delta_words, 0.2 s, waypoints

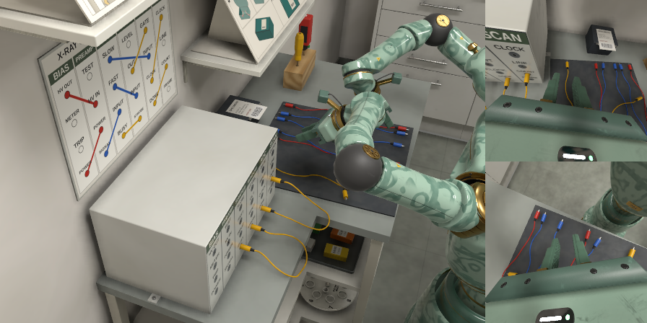R 422 915 1269, 55 83 14, 25 -1 -97, 26. L 164 863 1133, -65 64 40, 53 1 85, 26. Base. Camera 1891, 0 65 76, 100 0 0

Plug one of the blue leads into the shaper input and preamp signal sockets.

R left 4 down 12 near 21 tipaway 1 cw 15 tipright 8 L left 1 down 1 B500500500
